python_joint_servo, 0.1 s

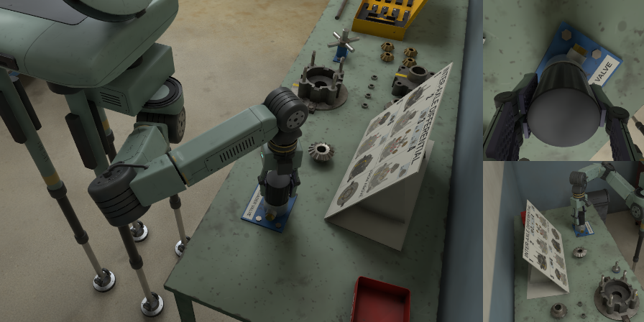R joints 75 107 -64 120 -62 103 -69, 583 -69 86, 0 0 -100, -86 -51 0, 56. Torso joints 550. Camera 747 -686 865, -26 63 -73, 92 39 0
arm.servo_j([1.316, 1.863, -1.119, 2.093, -1.080, 1.794, -1.205])
arm.gripper.move(0.056)
torso.move(0.550)

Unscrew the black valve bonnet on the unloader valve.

arm.servo_j([1.313, 1.847, -1.103, 2.093, -1.087, 1.807, -1.711])
arm.gripper.move(0.044)
